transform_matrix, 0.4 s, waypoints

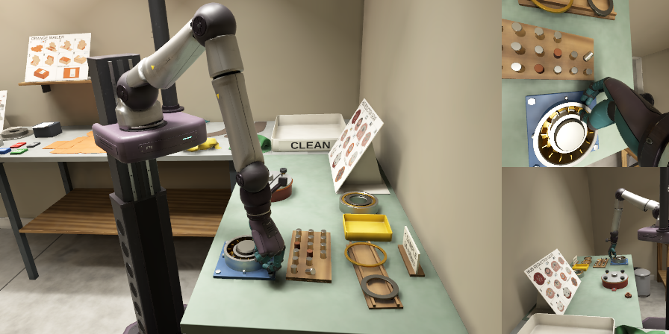R 476 95 885, -46 -6 -88, 88 10 -47, 16, tips 14 37 121, 23 69 124, 8 68 123, -10 40 58, -21 39 52. Base. Camera 1113 -409 1461, -74 56 -37, 62 78 -6
matrix: -0.113 0.879 -0.463 0.476 0.994 0.096 -0.062 0.095 -0.010 -0.467 -0.884 0.885; gripper: 0.016; thumb: 0.014 0.037 0.121; index: 0.023 0.069 0.124; middle: 0.008 0.068 0.123; ring: -0.010 0.040 0.058; little: -0.021 0.039 0.052
base: 0.000 0.000 0.000

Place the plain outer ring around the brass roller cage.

matrix: -0.114 0.878 -0.465 0.476 0.993 0.096 -0.062 0.095 -0.010 -0.470 -0.883 0.926; gripper: 0.018; thumb: 0.013 0.037 0.120; index: 0.022 0.069 0.125; middle: 0.006 0.070 0.126
